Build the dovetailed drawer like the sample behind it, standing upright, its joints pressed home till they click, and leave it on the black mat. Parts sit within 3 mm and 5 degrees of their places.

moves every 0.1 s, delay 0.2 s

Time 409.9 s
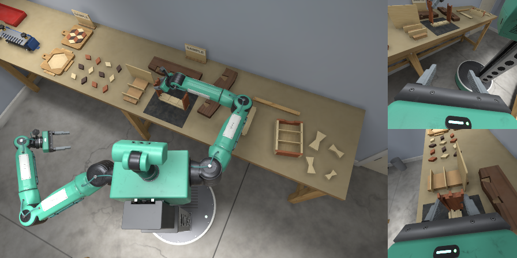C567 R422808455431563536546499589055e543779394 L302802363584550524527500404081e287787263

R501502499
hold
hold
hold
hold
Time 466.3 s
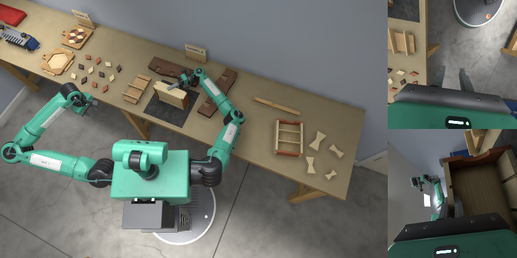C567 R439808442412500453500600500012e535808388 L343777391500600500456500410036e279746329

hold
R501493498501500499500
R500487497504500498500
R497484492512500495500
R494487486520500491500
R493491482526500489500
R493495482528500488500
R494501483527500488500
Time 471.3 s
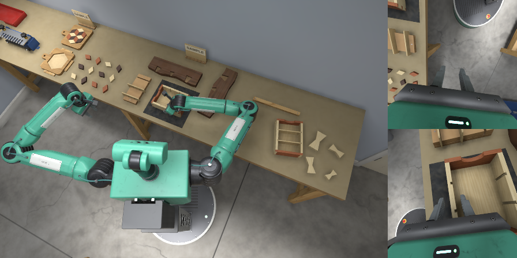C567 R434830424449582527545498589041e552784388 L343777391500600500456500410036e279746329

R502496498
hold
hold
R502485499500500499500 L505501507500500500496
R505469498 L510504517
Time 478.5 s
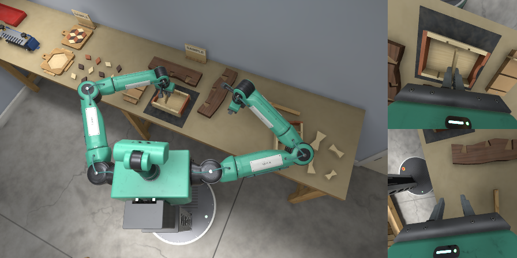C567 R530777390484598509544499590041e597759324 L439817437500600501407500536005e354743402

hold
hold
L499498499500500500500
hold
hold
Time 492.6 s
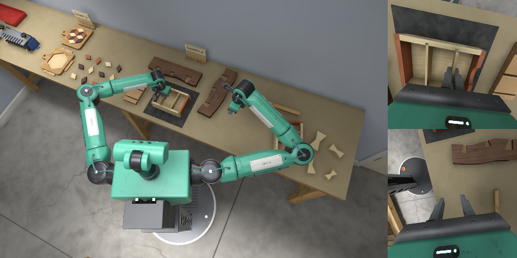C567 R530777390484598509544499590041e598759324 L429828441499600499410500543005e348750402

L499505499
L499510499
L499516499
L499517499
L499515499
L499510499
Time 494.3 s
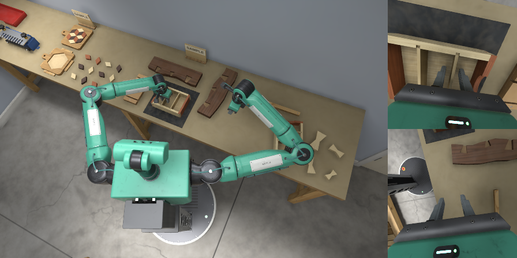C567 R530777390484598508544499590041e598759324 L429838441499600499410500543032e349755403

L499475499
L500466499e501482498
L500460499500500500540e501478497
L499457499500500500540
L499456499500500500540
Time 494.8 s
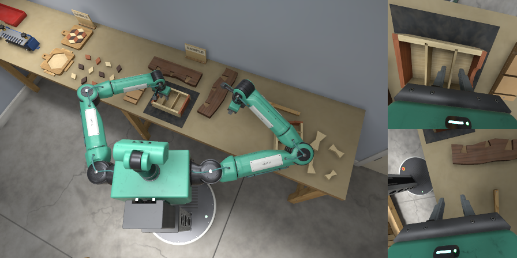C567 R530777390484598509544499590041e598759324 L429827441499600499410500543036e348750402

L499457499500500500540
L499461499500500500523
L499471499
L499482499
L499491499
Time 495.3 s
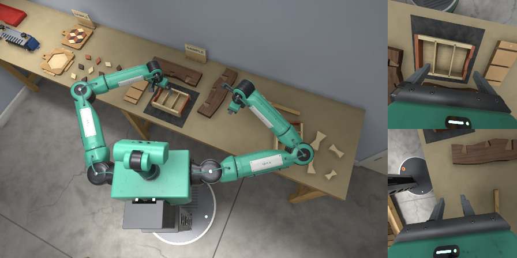C567 R530777390484598509544499590041e598759324 L429806440499600499410500543110e347740399

hold
hold
hold
hold
hold
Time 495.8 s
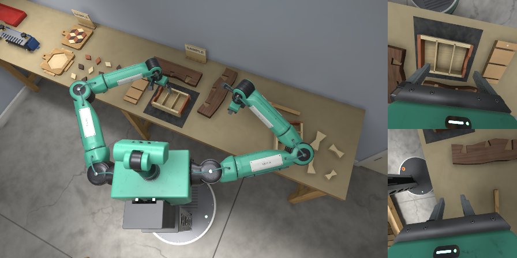C567 R530777390484598509544499590041e598759324 L429803440499600499410500543110e347738399

hold
hold
hold
hold
hold
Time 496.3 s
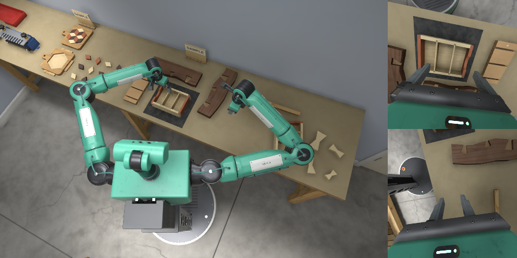C567 R530777390484598509544499590041e597759324 L429803440499600499410500543110e347738399

done
